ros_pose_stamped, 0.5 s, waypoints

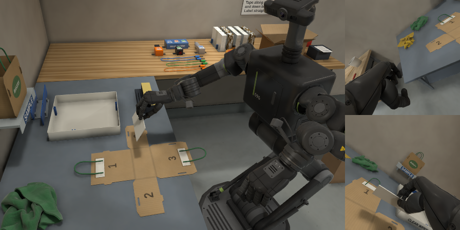R 536 -157 153, 53 -10 -84, 83 -14 54, 0, tips 15 40 124, 24 52 125, 6 53 125, -10 42 56, -22 42 51. L 382 359 203, 0 0 -100, -100 0 0, 18, tips 17 -24 107, 17 -70 107, 6 -44 75, -10 -40 66, -22 -39 60. Base. Camera 790 703 799, -33 -74 -58, -93 37 5
right_pose: {position: {x: 0.5362, y: -0.1571, z: 0.1529}, orientation: {x: 0.735, y: 0.618, z: 0.180, w: 0.216}}
right_gripper: {position: 0.0000}
right_thumb: {thumb_x: 0.0153, thumb_y: 0.0399, thumb_z: 0.1241}
right_index: {index_x: 0.0241, index_y: 0.0524, index_z: 0.1253}
right_middle: {middle_x: 0.0059, middle_y: 0.0529, middle_z: 0.1250}
right_ring: {ring_x: -0.0098, ring_y: 0.0423, ring_z: 0.0560}
right_little: {little_x: -0.0220, little_y: 0.0416, little_z: 0.0506}
left_pose: {position: {x: 0.3820, y: 0.3590, z: 0.2032}, orientation: {x: -0.708, y: 0.706, z: -0.002, w: 0.000}}
left_gripper: {position: 0.0181}
left_thumb: {thumb_x: 0.0166, thumb_y: -0.0239, thumb_z: 0.1067}
left_index: {index_x: 0.0172, index_y: -0.0703, index_z: 0.1075}
left_middle: {middle_x: 0.0064, middle_y: -0.0438, middle_z: 0.0746}
left_ring: {ring_x: -0.0101, ring_y: -0.0402, ring_z: 0.0663}
left_little: {little_x: -0.0217, little_y: -0.0392, little_z: 0.0597}
base: {forward: 0.0000, left: 0.0000, turn_left: 0.000}

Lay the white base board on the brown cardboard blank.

right_pose: {position: {x: 0.5582, y: -0.0629, z: 0.1093}, orientation: {x: 0.718, y: 0.607, z: 0.219, w: 0.260}}
right_thumb: {thumb_x: 0.0163, thumb_y: 0.0496, thumb_z: 0.1209}
right_index: {index_x: 0.0227, index_y: 0.0471, index_z: 0.1234}
right_middle: {middle_x: 0.0063, middle_y: 0.0487, middle_z: 0.1229}
right_ring: {ring_x: -0.0099, ring_y: 0.0425, ring_z: 0.0558}
right_little: {little_x: -0.0217, little_y: 0.0416, little_z: 0.0506}
left_pose: {position: {x: 0.3820, y: 0.3592, z: 0.2027}, orientation: {x: -0.708, y: 0.706, z: -0.002, w: 0.000}}
left_gripper: {position: 0.0182}
left_thumb: {thumb_x: 0.0165, thumb_y: -0.0240, thumb_z: 0.1067}
left_index: {index_x: 0.0172, index_y: -0.0702, index_z: 0.1074}
left_middle: {middle_x: 0.0056, middle_y: -0.0438, middle_z: 0.0744}
left_ring: {ring_x: -0.0102, ring_y: -0.0401, ring_z: 0.0667}
left_little: {little_x: -0.0215, little_y: -0.0393, little_z: 0.0596}
base: {forward: 0.0000, left: -0.0001, turn_left: 0.000}
